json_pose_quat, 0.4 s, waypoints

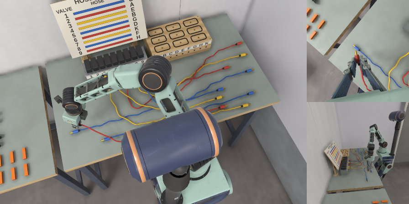R 373 431 147, 12 18 -98, 82 -57 -1, 14. Base. Camera -208 216 1295, 44 -12 -89, -32 -95 -3
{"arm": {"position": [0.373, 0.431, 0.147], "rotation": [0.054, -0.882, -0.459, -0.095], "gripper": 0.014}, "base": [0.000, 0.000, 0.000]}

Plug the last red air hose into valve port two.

{"arm": {"position": [0.483, 0.352, 0.139], "rotation": [0.028, -0.966, -0.229, -0.116], "gripper": 0.000}}
